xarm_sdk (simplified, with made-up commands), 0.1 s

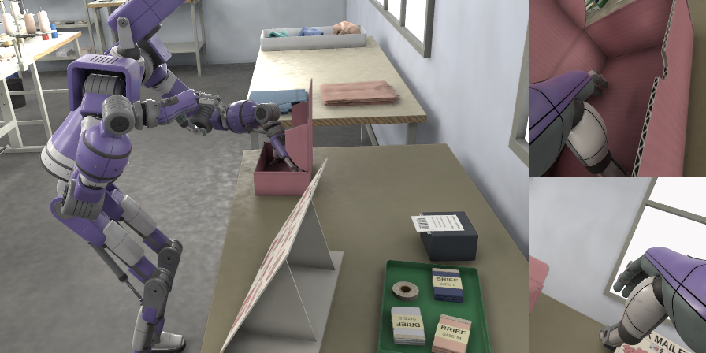R 388 -380 1152, 62 39 -68, 70 12 71, 52, tips 15 13 125, 21 80 125, 4 80 126, -13 81 122. L 545 49 798, 3 -2 -100, -58 81 -4, 96, tips 16 36 106, 21 -130 106, 4 -126 110, -13 -131 104. Base. Camera 611 -1604 1579, -7 90 -43, 100 6 -5
right.set_servo_cartesian([387.9, -380.5, 1152.1, 133.9, -11.0, 111.4])
right.set_gripper_position(463)
right.move_thumb(15.2, 13.1, 124.5)
right.move_index(21.1, 80.5, 124.9)
right.move_middle(4.4, 80.3, 125.5)
right.move_ring(-12.6, 81.2, 121.8)
left.set_servo_cartesian([545.1, 48.9, 798.4, -177.9, 0.8, -144.2])
left.set_gripper_position(850)
left.move_thumb(15.5, 36.5, 105.5)
left.move_index(21.4, -129.9, 106.4)
left.move_middle(3.9, -126.0, 110.0)
left.move_ring(-12.6, -130.8, 104.4)
base.move(0.0, 0.0, 0.0)

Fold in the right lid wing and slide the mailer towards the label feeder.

right.set_servo_cartesian([389.9, -381.3, 1151.2, 134.0, -11.0, 111.4])
right.set_gripper_position(464)
right.move_thumb(14.8, 12.7, 124.7)
right.move_middle(4.5, 80.5, 125.6)
left.set_servo_cartesian([543.6, 49.4, 786.4, -180.1, 0.2, -144.2])
left.move_thumb(15.4, 29.9, 111.3)
left.move_index(21.4, -129.8, 106.4)
left.move_middle(2.9, -124.0, 114.0)
left.move_ring(-12.6, -130.9, 104.3)
base.move(5.3, -6.1, 0.0)
